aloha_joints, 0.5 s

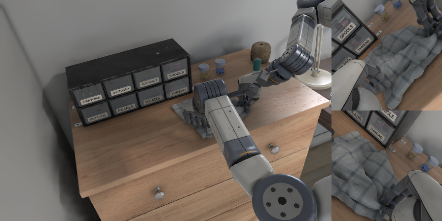R joints 79 66 -99 144 34 -97 122, 364 -217 21, 12 7 -99, 76 -65 4, 0, tips 15 44 122, 20 55 126, 4 50 124, -13 48 122, -28 50 109. L joints 71 15 -72 84 72 -62 -2, 472 -86 33, -1 -1 -100, -42 91 0, 40, tips 15 -19 124, 21 -74 125, 4 -75 125, -12 -75 122, -28 -76 109. Torso joints 623. Camera 386 472 558, 26 -74 -62, -96 -24 -12
[1.232, 0.270, -1.263, 1.460, 1.248, -1.089, -0.035, 0.42, 0.015, -0.019, 0.124, 0.021, -0.074, 0.125, 0.004, -0.075, 0.125, -0.012, -0.075, 0.122, -0.028, -0.076, 0.109, 1.387, 1.152, -1.732, 2.509, 0.602, -1.691, 2.132, 0.00, 0.015, 0.044, 0.122, 0.020, 0.055, 0.126, 0.004, 0.050, 0.124, -0.013, 0.048, 0.122, -0.028, 0.050, 0.109, 0.623]

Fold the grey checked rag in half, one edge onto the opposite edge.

[1.200, 0.280, -1.279, 1.479, 1.201, -1.061, 0.011, 0.42, 0.015, -0.019, 0.124, 0.021, -0.075, 0.125, 0.004, -0.075, 0.125, -0.012, -0.075, 0.122, -0.028, -0.077, 0.109, 1.387, 1.152, -1.732, 2.509, 0.602, -1.692, 2.133, 0.00, 0.018, 0.061, 0.114, 0.020, 0.040, 0.120, 0.004, 0.047, 0.122, -0.013, 0.048, 0.122, -0.028, 0.050, 0.109, 0.623]
